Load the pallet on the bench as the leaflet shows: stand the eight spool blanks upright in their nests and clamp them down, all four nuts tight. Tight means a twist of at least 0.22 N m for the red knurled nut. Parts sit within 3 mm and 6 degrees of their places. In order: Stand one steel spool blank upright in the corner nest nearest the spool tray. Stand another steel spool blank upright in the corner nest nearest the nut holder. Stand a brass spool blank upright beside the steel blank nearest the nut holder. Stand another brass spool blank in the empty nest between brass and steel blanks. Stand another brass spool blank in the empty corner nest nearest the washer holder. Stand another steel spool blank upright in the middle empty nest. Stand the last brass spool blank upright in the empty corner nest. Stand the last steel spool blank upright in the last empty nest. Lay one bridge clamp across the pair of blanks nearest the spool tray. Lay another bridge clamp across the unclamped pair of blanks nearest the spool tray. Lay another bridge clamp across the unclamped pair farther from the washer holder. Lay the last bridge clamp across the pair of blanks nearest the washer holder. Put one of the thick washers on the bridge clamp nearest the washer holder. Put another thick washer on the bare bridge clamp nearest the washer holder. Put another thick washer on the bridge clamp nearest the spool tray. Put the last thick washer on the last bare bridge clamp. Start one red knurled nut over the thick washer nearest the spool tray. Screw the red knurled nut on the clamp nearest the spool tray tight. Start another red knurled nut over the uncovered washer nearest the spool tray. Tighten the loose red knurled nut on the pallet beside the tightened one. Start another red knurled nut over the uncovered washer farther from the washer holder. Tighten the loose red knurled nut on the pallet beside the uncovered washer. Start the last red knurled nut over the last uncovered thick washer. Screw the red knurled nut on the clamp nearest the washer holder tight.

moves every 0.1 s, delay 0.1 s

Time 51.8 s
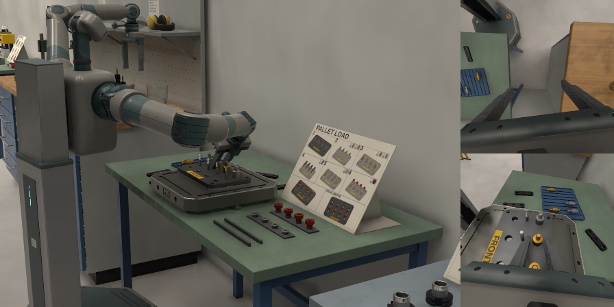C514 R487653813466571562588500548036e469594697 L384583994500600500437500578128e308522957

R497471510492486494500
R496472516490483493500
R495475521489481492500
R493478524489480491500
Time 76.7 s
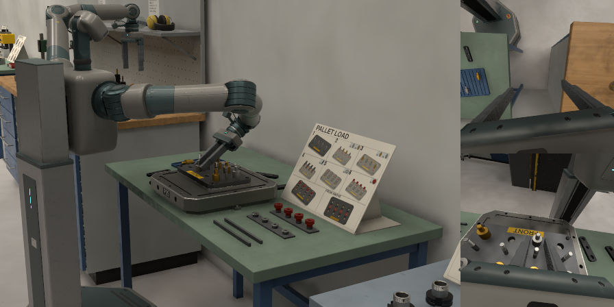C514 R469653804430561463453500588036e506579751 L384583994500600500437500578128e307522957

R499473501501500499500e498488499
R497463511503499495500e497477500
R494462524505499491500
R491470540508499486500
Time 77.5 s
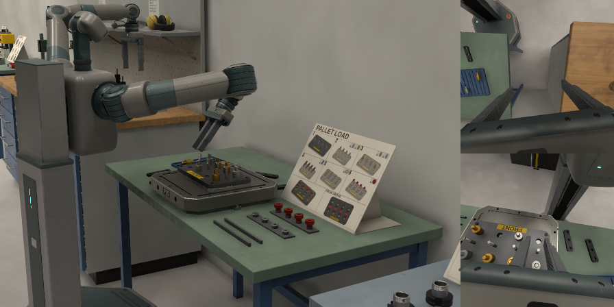C514 R466639823448580470451501587037e506566758 L384583994500600500437500578128e307523957

R486501565514499479500e497470552
R486503565514498479500
R486504565514498479500
R486505565515498480500
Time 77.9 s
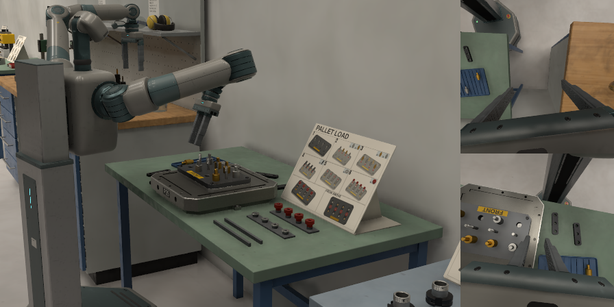C514 R463639844469593480449501586039e506556775 L384583994500600500437500578128e307523957

R486507565515499480503e487476560
R486509565515499480500e483476563
R487510564515498479500
R487512564515498479500
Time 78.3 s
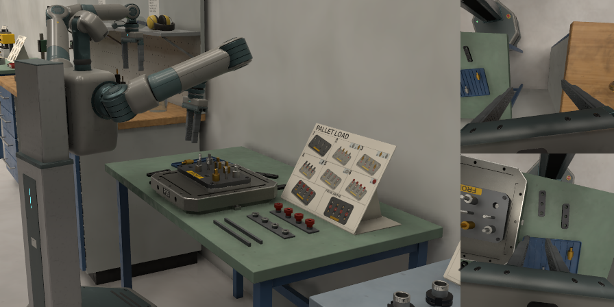C514 R459642865492599494447501585042e502548795 L384583994500600500437500578128e307522957

R487514564515498479500
R487517563515498480500e468491571
R487520562516498480500
R488524560516498480500
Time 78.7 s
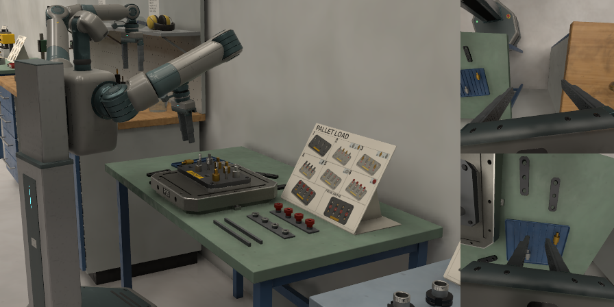C514 R455647885515598509446501584042e494543817 L384583994500600500437500578128e307522957

R488529556516498480500
R490539547515498480500
R492545536514498482500
R495538523511498487500
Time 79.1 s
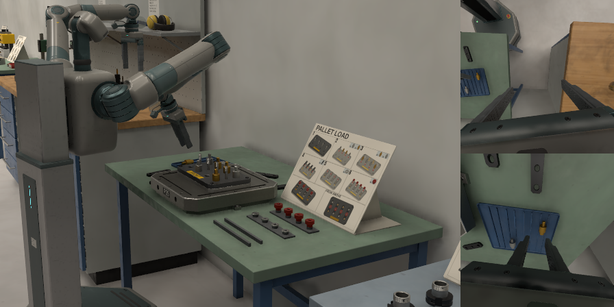C514 R452657903536590523444501583042e483546840 L384583994500600500437500578128e307522957

R497524511
hold
hold
hold
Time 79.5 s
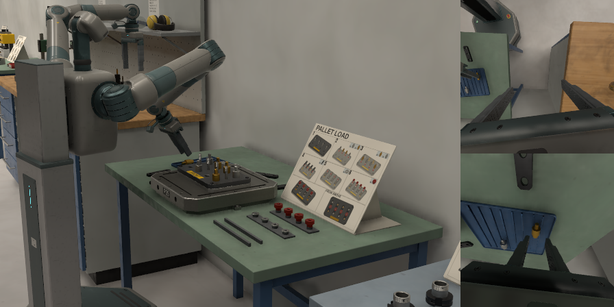C514 R451665907543585530443500582042e478554852 L384583994500600500437500578128e307522957

hold
hold
hold
hold
R501499498
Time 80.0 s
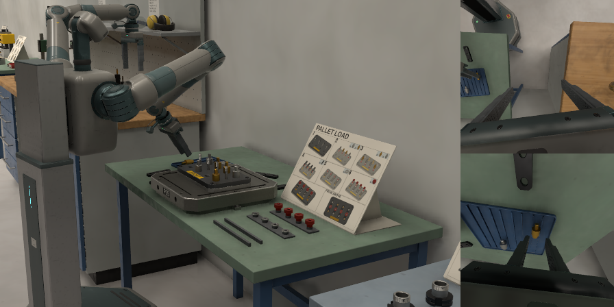C514 R451665907544585531443500582042e478555852 L384583994500600500437500578128e307522957

hold
hold
hold
R502506497
R504513496
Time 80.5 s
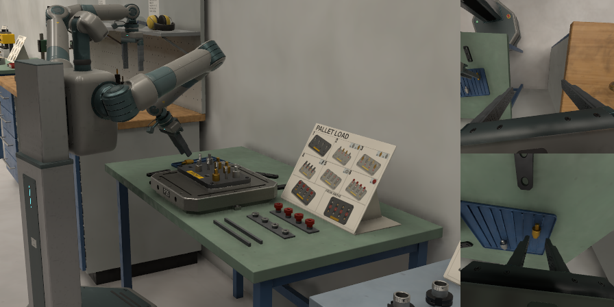C514 R451665907544585531443500582042e478555852 L384583994500600500437500578128e307522957

R504517495
R503517496
R502516497
R500515498e499511506
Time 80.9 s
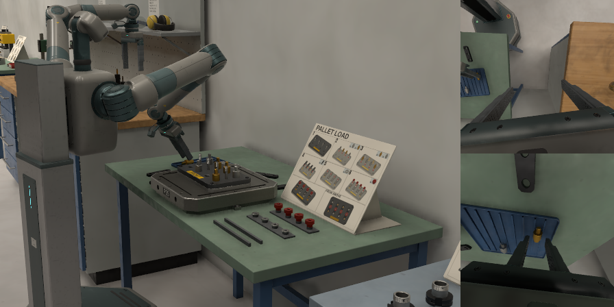C514 R453670906544585531443500582042e480559852 L384583994500600500437500578128e307522957

R500510499
hold
hold
hold
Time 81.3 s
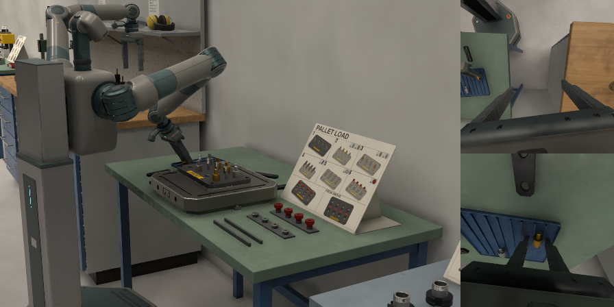C514 R453674906544585531443500582042e479561854 L384583994500600500437500578128e307522957

R500500499500500500460
R500500499500500500460
R499499499500500500467
R500499498
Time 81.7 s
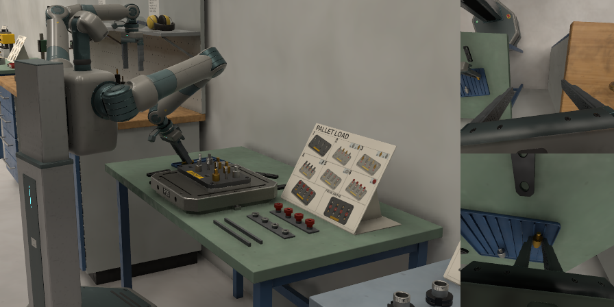C514 R453674906544585531443500582025e479562854 L384583994500600500437500578128e307522957

hold
hold
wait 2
R500488498499500502500
R500476496497500504500
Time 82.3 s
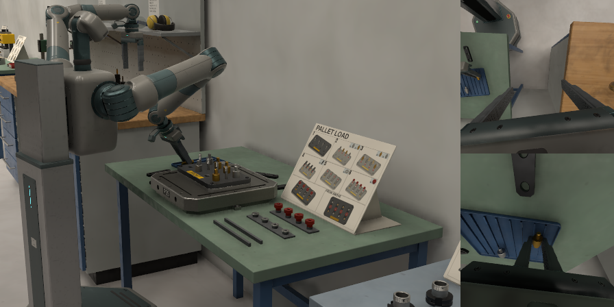C514 R453674906544585530443500582025e479562854 L384583994500600500437500578128e307522957

R502466487493501509500
R502462477490501514500
R504463467487502518500
R504465460487502520500
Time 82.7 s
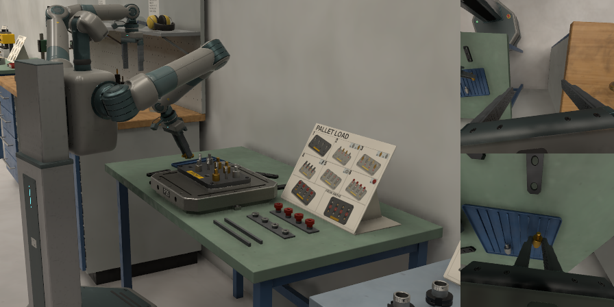C514 R453664902535591523444500583025e483553846 L384583994500600500437500578128e307522957

R504469455486502521500
R504473452486502521500
R504476450486502522500
R505478450486502522500e527506443
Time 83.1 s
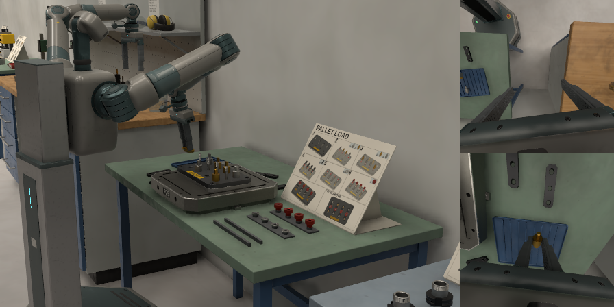C514 R455655888513599508445500584025e492547827 L384583994500600500437500578128e307522957

R505480449486502522500e525511445
R505481448486501522500e523515448
R505483447486501522500e521519450
R506485446486501522500
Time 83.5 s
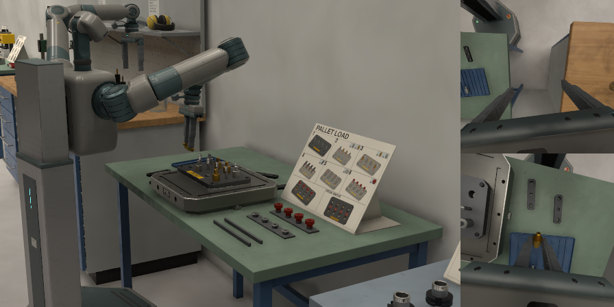C514 R456649872489599494447500585025e500549808 L384583994500600500437500578128e307523957

R506486445486502522500
R506487445486502522500
R505488445486502522500e512524460
R506490445486501522500
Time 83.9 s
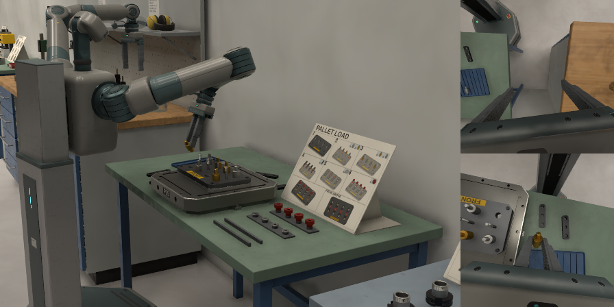C514 R458644855465592481449499586025e505556792 L384583994500600500437500578128e307523957

R506491444486501522500
R506492445486501522500
R506494444486501522500e505526467
R506498445486501522500e504526470
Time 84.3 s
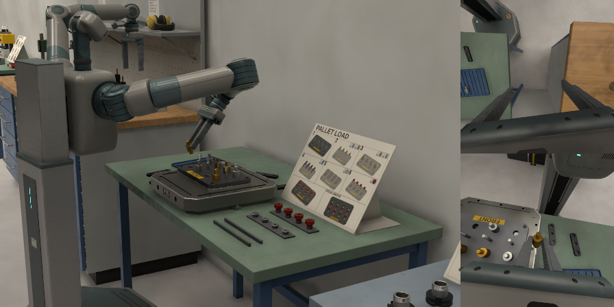C514 R460642837444577469451499587025e508564779 L384583994500600500437500578128e307522957

R505507449487501521500
R504515456488501519500
R502516470492501513500
R501511483
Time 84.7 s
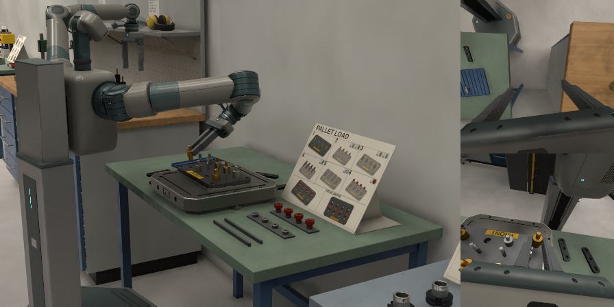C514 R461644822428557461452500588025e509573769 L384583994500600500437500578128e307522957

R500505493
hold
hold
hold
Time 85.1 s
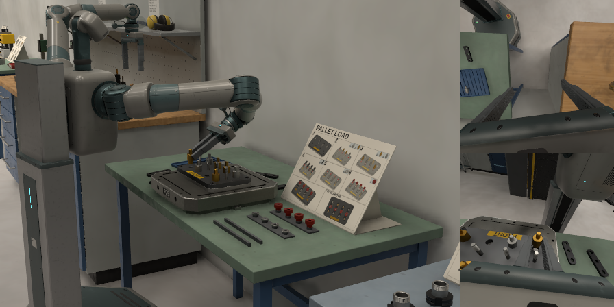C514 R461646819426554460453500588025e509577768 L384583994500600500437500578128e307522957

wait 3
R499499500
hold
hold
R499503500
R499507500
R499511499
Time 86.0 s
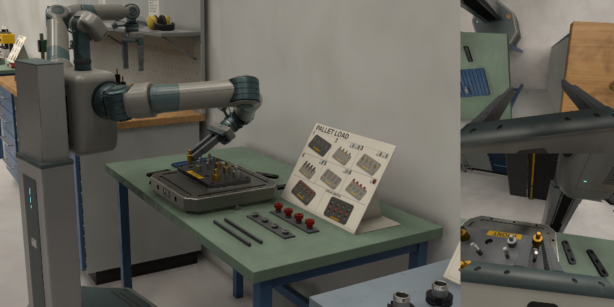C514 R461647820426554460453500588025e510577768 L384583994500600500437500578128e307522957

R500512499
R500513499
R499512499e501505507
R499509499
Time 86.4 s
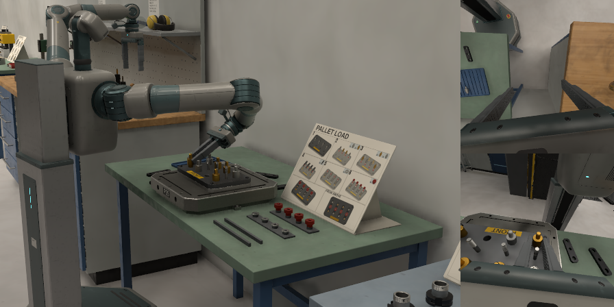C514 R461651820426553460453500588025e510580769 L384583994500600500437500578128e307522957

hold
hold
hold
R499500499500500500511
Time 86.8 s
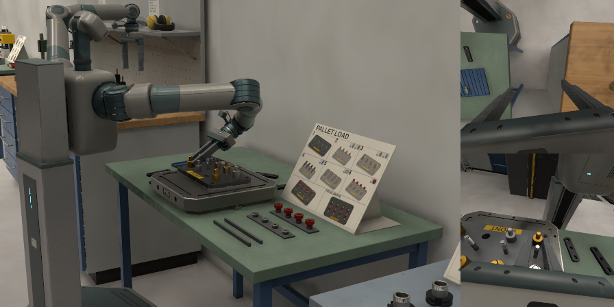C514 R461653820426554460453500588025e510580770 L384583994500600500437500578128e307522957

hold
hold
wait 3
R500486500
R500472501
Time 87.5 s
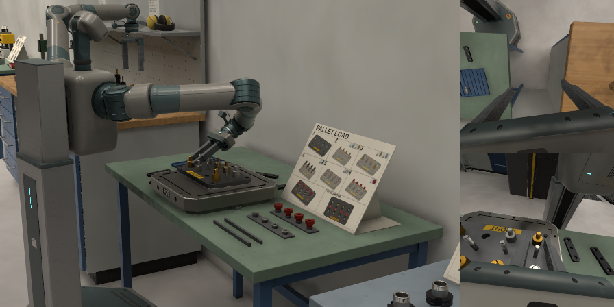C514 R461653819426553460453500588036e510580770 L384583994500600500437500578128e307522957

R502462507503500495500e497477497
R504461515506499490500e496470501
R508469527509498484500e496467509
R511479537511498481500e496469516
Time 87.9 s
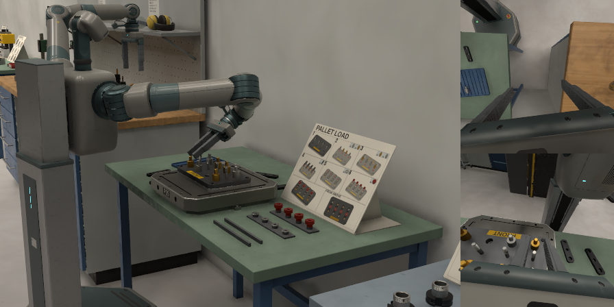C514 R462644822428558461452500588036e509574768 L384583994500600500437500578128e307522957

R513488543512498479500e496471522
R515494546513498479503e495472525
R515497547514498478500
R515499547514498478500
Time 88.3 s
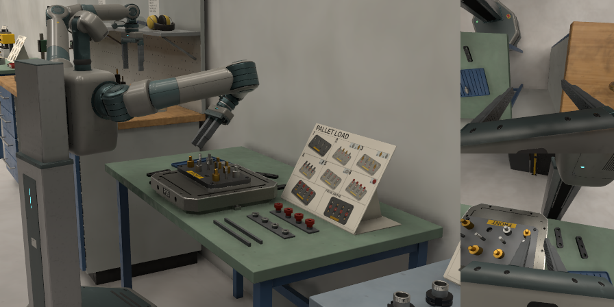C514 R466638834444576468450500587039e508564774 L384583994500600500437500578128e307522957

R515501546514499478500
R515502546515499478500
R515504546515498478500e493481524
R515505547515498478500e493481525
